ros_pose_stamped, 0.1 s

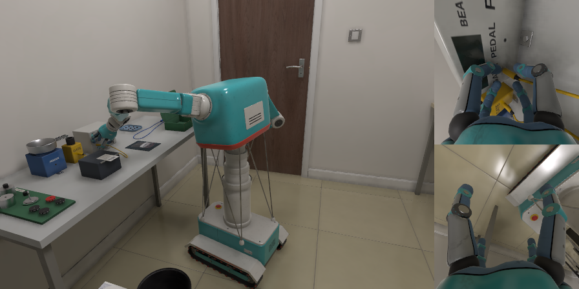R 177 -273 489, 0 0 -100, 0 100 0, 126, tips 0 -73 123, 72 0 123, 0 72 123, -72 0 123. L 493 485 814, 70 20 -68, -26 -81 -52, 34, tips 0 25 123, 21 0 122, 0 -23 123, -25 0 123. Base. Camera -729 1184 1277, 55 -76 -36, -82 -57 -4
right_pose: {position: {x: 0.1771, y: -0.2731, z: 0.4891}, orientation: {x: 0.000, y: -1.000, z: 0.000, w: 0.001}}
right_gripper: {position: 0.1261}
right_thumb: {thumb_x: 0.0000, thumb_y: -0.0726, thumb_z: 0.1232}
right_index: {index_x: 0.0724, index_y: 0.0000, index_z: 0.1233}
right_middle: {middle_x: 0.0000, middle_y: 0.0724, middle_z: 0.1233}
right_ring: {ring_x: -0.0724, ring_y: 0.0000, ring_z: 0.1233}
left_pose: {position: {x: 0.4930, y: 0.4847, z: 0.8139}, orientation: {x: -0.889, y: 0.227, z: -0.343, w: 0.203}}
left_gripper: {position: 0.0343}
left_thumb: {thumb_x: 0.0000, thumb_y: 0.0247, thumb_z: 0.1234}
left_index: {index_x: 0.0212, index_y: 0.0000, index_z: 0.1221}
left_middle: {middle_x: 0.0000, middle_y: -0.0230, middle_z: 0.1230}
left_ring: {ring_x: -0.0248, ring_y: 0.0000, ring_z: 0.1230}
base: {forward: 0.0000, left: 0.0000, turn_left: 0.000}

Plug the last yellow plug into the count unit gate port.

right_pose: {position: {x: 0.1772, y: -0.2731, z: 0.4890}, orientation: {x: 0.000, y: -1.000, z: 0.000, w: 0.001}}
right_index: {index_x: 0.0723, index_y: 0.0000, index_z: 0.1233}
right_ring: {ring_x: -0.0723, ring_y: 0.0000, ring_z: 0.1233}
left_pose: {position: {x: 0.4930, y: 0.4844, z: 0.8166}, orientation: {x: -0.888, y: 0.227, z: -0.343, w: 0.203}}
left_gripper: {position: 0.0354}
left_thumb: {thumb_x: 0.0000, thumb_y: 0.0244, thumb_z: 0.1235}
left_index: {index_x: 0.0273, index_y: 0.0000, index_z: 0.1233}
left_middle: {middle_x: 0.0000, middle_y: -0.0241, middle_z: 0.1233}
left_ring: {ring_x: -0.0241, ring_y: 0.0000, ring_z: 0.1231}
